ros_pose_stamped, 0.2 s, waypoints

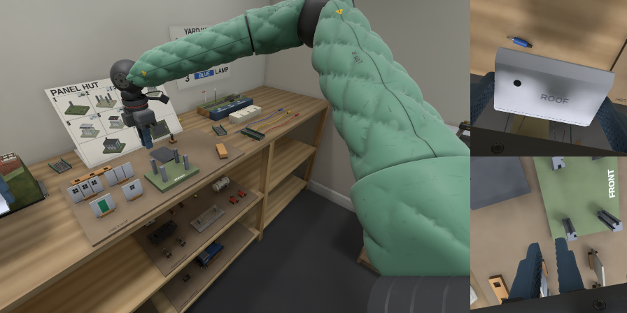R 791 -80 131, -1 0 -100, -95 -31 1, 16. L 629 274 160, -16 -5 -98, 31 -95 0, 105. Camera 139 -41 482, 72 -41 -56, -49 -87 1
right_pose: {position: {x: 0.7912, y: -0.0796, z: 0.1310}, orientation: {x: 0.810, y: -0.587, z: -0.002, w: 0.004}}
right_gripper: {position: 0.0164}
left_pose: {position: {x: 0.6287, y: 0.2745, z: 0.1600}, orientation: {x: 0.984, y: 0.155, z: -0.086, w: 0.014}}
left_gripper: {position: 0.1052}

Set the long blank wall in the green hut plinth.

right_pose: {position: {x: 0.7930, y: -0.0284, z: 0.1174}, orientation: {x: 0.810, y: -0.587, z: -0.003, w: 0.002}}
left_pose: {position: {x: 0.6286, y: 0.2744, z: 0.1600}, orientation: {x: 0.984, y: 0.154, z: -0.085, w: 0.014}}
left_gripper: {position: 0.0953}
